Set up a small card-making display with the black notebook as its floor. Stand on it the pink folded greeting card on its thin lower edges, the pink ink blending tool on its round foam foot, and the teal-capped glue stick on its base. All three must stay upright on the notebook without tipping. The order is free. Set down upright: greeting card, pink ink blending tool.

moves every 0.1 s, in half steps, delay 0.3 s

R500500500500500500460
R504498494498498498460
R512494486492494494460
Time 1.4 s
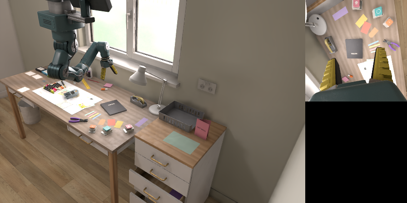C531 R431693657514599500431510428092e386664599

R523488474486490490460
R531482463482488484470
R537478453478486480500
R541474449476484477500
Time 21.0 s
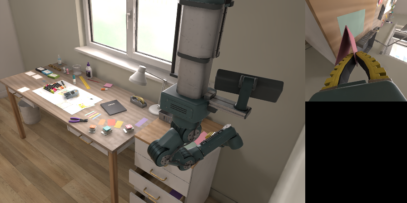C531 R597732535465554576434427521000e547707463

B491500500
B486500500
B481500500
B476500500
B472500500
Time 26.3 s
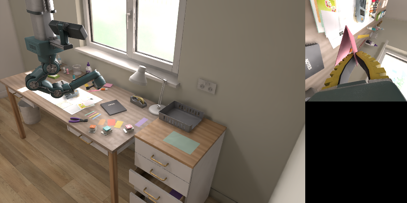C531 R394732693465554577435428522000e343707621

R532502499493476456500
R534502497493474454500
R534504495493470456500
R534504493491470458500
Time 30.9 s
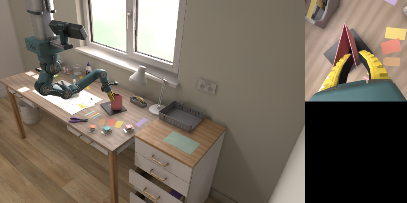C531 R433749671532595503514498401022e353715632

R498496500
R494482500
R488466500
R480444500
R472432505502498498500
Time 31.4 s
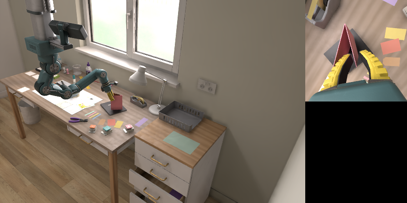C531 R432748671533594503514499401022e353715632

R459442527502490492500
R449462551502482486500
R444486569504476480500
R446504575506474478500
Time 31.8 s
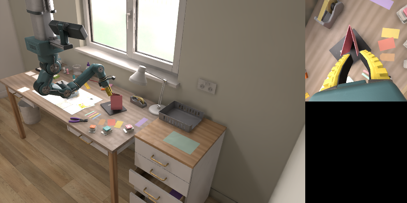C531 R428736672535594505516499401022e352713631

R448516575508472478500
R450518577510472478500
R452520577510470478500
R452522575512470478500
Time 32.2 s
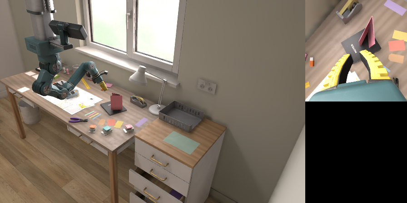C531 R416733687546587515533499405022e346714628

R454526575514472480500
R454528573514472480500
R456530573516470480500
R456532569516470482500
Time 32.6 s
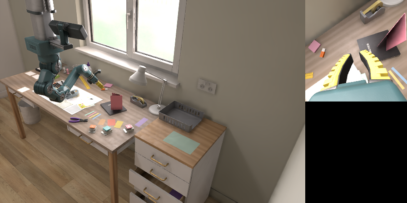C531 R405738703555577532552499414022e342718623

R461532563516474484500
R467528557516476486500
R475522543512482490500
R483516528508488494500
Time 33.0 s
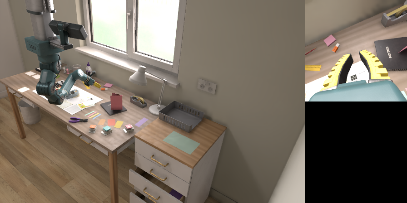C531 R396744718556565551568499427022e341722620

R494508514504492496500
R500504504
hold
hold
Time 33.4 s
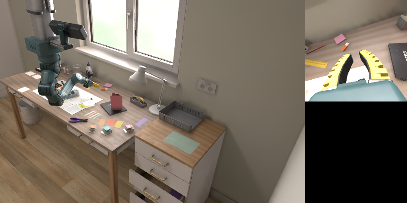C531 R390748726553557562576500435022e341724619

B499500500
B494500500
B485500500
B474499500
R496500502 B464499501
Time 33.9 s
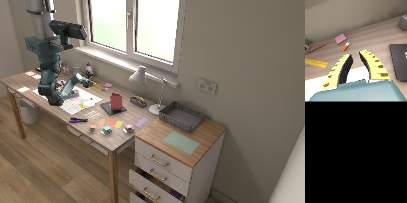C531 R391748726553557563577500436022e341724619

B455500501
B447500501
B441500500
B436500500
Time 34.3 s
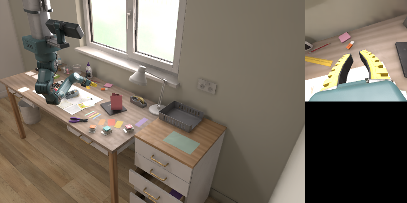C531 R383748732553557563577500436022e333724625

B433499501
B432499501
B433500501
B435500501
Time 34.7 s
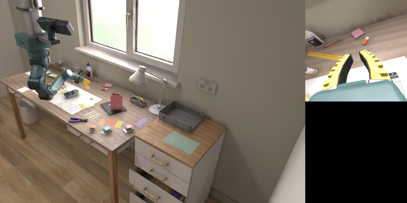C531 R363748748553557563577500436022e313724640

B438500501
B444500500
B451500500
B459500500
